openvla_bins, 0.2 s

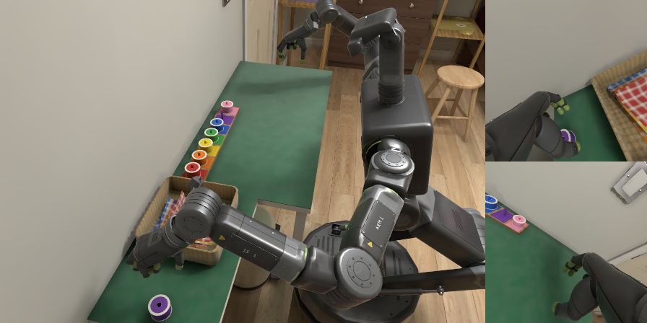R 196 -411 1395, 0 74 67, -93 -24 27, 59, tips 15 9 125, 24 84 125, 6 84 125, -10 40 66, -22 39 60. L -180 228 771, 1 74 67, 100 -1 -1, 62, tips 15 -9 125, 24 -85 125, 7 -85 125, -10 -40 66, -21 -39 59. Base. Camera 1598, -1 -75 -67

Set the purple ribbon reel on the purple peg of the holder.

128 128 128 128 128 128 158 128 128 128 128 128 128 128 128 128 128 128 128 128 128 128 125 150 114 128 124 125 164 128 128 128 128 128 128 128 128 128 128 128 128 128 128 128 128 128 128
